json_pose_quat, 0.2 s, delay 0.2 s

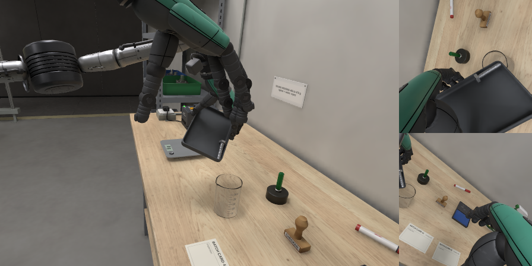R 511 7 349, 0 0 -100, 100 0 0, 96, tips 15 -12 123, 21 106 124, 4 106 125, -13 107 122, -28 104 102. L 660 284 224, -17 39 -90, -81 46 36, 96, tips 0 11 121, 23 -111 120, 4 -110 122, -13 -109 119, -29 -106 101. Camera 426 -265 432, 32 87 -37, 94 -32 6
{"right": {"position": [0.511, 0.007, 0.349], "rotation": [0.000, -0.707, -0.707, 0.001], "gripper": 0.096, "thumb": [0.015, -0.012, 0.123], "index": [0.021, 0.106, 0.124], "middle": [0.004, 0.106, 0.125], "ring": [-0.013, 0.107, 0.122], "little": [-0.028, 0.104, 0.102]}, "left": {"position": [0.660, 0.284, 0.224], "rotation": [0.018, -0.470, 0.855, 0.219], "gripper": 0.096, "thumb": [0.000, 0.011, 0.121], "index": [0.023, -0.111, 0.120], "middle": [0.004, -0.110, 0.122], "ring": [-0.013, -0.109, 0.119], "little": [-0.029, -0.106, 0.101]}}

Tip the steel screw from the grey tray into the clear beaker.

{"left": {"position": [0.673, 0.269, 0.231], "rotation": [0.109, -0.282, 0.912, 0.277], "gripper": 0.091, "thumb": [0.001, -0.020, 0.125], "index": [0.022, -0.098, 0.123], "middle": [0.004, -0.100, 0.124], "ring": [-0.012, -0.098, 0.122], "little": [-0.029, -0.108, 0.100]}}
